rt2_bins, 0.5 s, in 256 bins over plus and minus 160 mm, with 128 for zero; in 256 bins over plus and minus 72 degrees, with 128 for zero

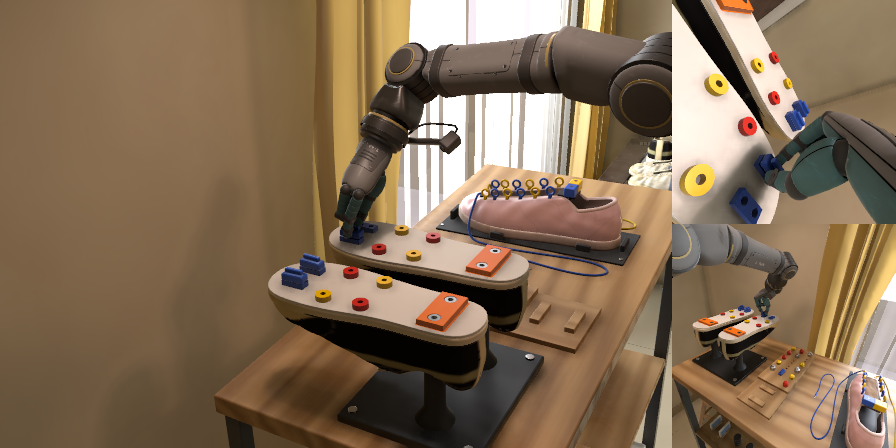R 638 68 178, 28 2 -96, 0 100 2, 1, tips 13 30 104, 13 49 105, 5 38 53. Base. Camera 142 851 612, 50 -76 -42, -85 -53 -6

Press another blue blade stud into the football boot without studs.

0 129 127 116 129 128 128 255 128 128 127 128 127 127 128 128 127 128 128 128
